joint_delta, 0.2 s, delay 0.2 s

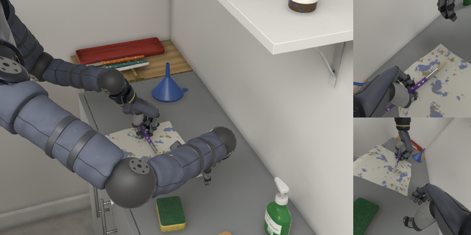R joints 61 50 -81 83 105 -48 -57, 541 -210 93, 1 2 -100, 26 96 2, 46, tips 15 17 124, 21 78 125, 4 77 125, -12 78 122, -28 80 109. L joints 22 19 -54 109 2 -88 55, 452 46 53, -8 1 -100, -100 1 8, 3, tips 15 -35 123, 21 -53 125, 4 -55 125, -12 -49 122, -27 -51 110. Torso joints 843. Base. Camera 92 -1164 1067, 29 75 -60, 94 -35 1

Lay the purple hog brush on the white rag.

R500500500500500500500501t500500500i500500500m500500501r500501500l500500500 L527474477464543535455499t500499500i500500500m500500500r500500500l500500500 B500500500
